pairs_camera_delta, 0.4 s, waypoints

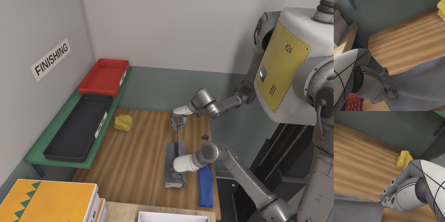R 54 95 980, -5 84 54, -94 -22 25, 0, tips 18 46 135, 26 54 136, 6 51 135, -11 51 131. L 56 268 861, -3 61 79, 100 -6 8, 0, tips 17 -43 135, 27 -53 136, 6 -53 136, -11 -51 132. Base. Camera 885, 4 -75 -66

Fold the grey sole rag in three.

R: position x=-39 y=+9 z=+13 rotation rx=-0.2 ry=+1.2 rz=-1.9 thumb thumb_x=+2 thumb_y=+19 thumb_z=-8 index index_x=-4 index_y=-12 index_z=-5 middle middle_x=-1 middle_y=-3 middle_z=-2 | L: position x=-26 y=+5 z=+7 rotation rx=-0.2 ry=+1.7 rz=-1.4 thumb thumb_x=+3 thumb_y=-23 thumb_z=-8 index index_x=-5 index_y=+11 index_z=-4 middle middle_x=+0 middle_y=+6 middle_z=-3 ring ring_x=+0 ring_y=+0 ring_z=+0
